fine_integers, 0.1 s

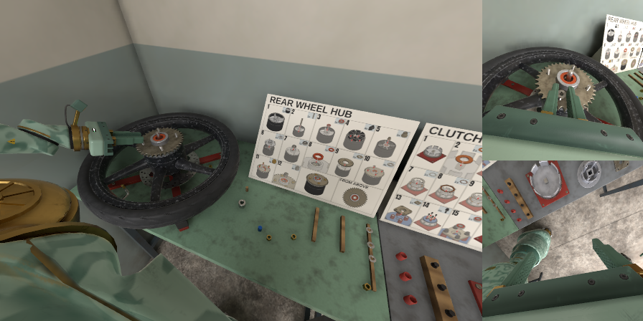R 313 -477 341, 1 1 -100, 1 -100 -1, 110. L 336 571 180, 86 -27 -42, -31 -95 -1, 17. Base. Head 35 45. Camera 151 47 531, 58 41 -71, 57 -82 0
31319,-47677,34114,-31362,-105,-145,11000,33608,57128,17953,24923,-4048,15938,1667,0,0,0,6097,7846

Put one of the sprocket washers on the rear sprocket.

31300,-47668,34122,-31359,-105,-141,11000,33604,57184,17592,24923,-4042,15933,951,2,-11,0,6069,7856
